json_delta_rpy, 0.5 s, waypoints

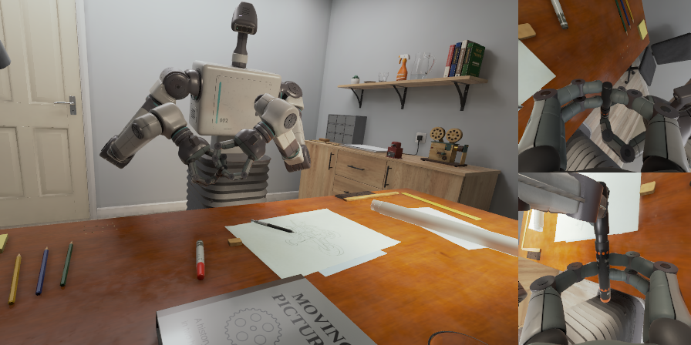R 459 -208 862, 47 54 -70, 19 -83 -52, 9, tips 0 -14 128, 12 11 130, -12 11 130. L 512 -224 897, -7 -73 -68, -49 -57 66, 7, tips 0 15 129, 12 -9 130, -12 -10 130. Camera 1185 -468 1062, -86 46 -22, 46 88 7

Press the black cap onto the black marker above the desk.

{"right": {"grip": 0.00, "thumb": {"thumb_x": 0.0, "thumb_y": 20.1, "thumb_z": -13.1}, "index": {"index_x": 0.0, "index_y": -19.3, "index_z": -12.4}, "middle": {"middle_x": 0.0, "middle_y": -19.7, "middle_z": -12.6}}, "left": {"position": {"x": -1.8, "y": 0.0, "z": -1.6}, "grip": 0.00, "thumb": {"thumb_x": 0.0, "thumb_y": -23.4, "thumb_z": -15.9}, "index": {"index_x": 0.0, "index_y": 19.6, "index_z": -13.3}, "middle": {"middle_x": 0.0, "middle_y": 20.8, "middle_z": -14.0}}}
